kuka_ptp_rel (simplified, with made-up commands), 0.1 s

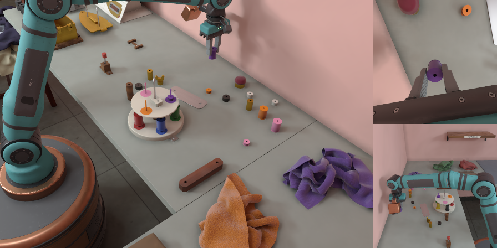R joints 15 18 84 0 78 -109, 810 -200 99, 0 0 -100, -100 -7 0, 29. Base. Camera 28 -1089 817, 44 58 -69, 82 -58 3

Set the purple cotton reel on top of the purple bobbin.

PTP_REL {A1 1.29, A2 -1.90, A3 1.42, A4 -0.42, A5 0.37, A6 -1.96}
GRIP(18.8)
